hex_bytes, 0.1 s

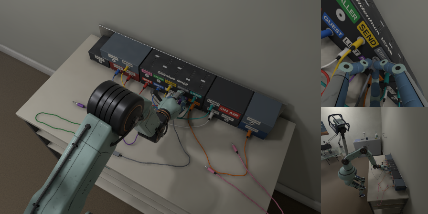R 96 961 633, 46 36 81, 87 -40 -31, 7, tips 0 -14 146, 5 3 144, -11 9 146. Base. Camera 1046, 1 86 52, 100 -2 0

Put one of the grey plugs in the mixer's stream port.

815800828800800800EDD800800800800800800800800800800800800
